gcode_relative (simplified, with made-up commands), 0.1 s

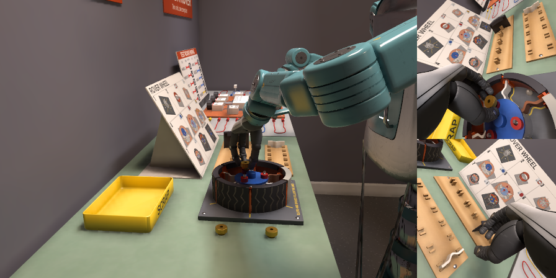R 381 -374 109, 0 0 -100, 94 34 0, 24, tips 15 27 124, 24 66 125, 6 66 125. L 447 24 80, 0 1 -100, -61 79 1, 26, tips 15 -26 124, 24 -67 125, 6 -67 125. Base. Camera 421 888 387, 13 -95 -27, -99 -13 -2

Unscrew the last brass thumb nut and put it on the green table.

T2 G91 G1 X-0.2 Y0.3 Z0.7 A-0.1 B-0.2 C-8.0 S26.9
